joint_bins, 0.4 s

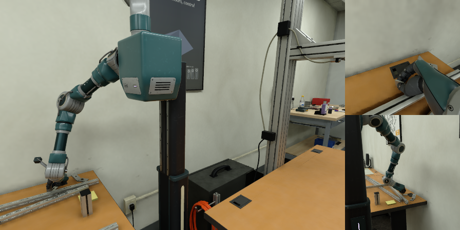R joints 46 43 -118 68 -143 73 34, 364 -462 38, 43 -40 -81, -67 -74 1, 0, tips 15 38 124, 23 53 125, 7 52 125, -10 40 62, -21 39 56. Torso joints 907. Camera 397 642 591, -60 -78 -18, -80 60 1

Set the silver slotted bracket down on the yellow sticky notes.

129 129 128 131 128 129 128 0 128 128 128 128 128 128 128 128 128 128 128 126 127 128 126 128
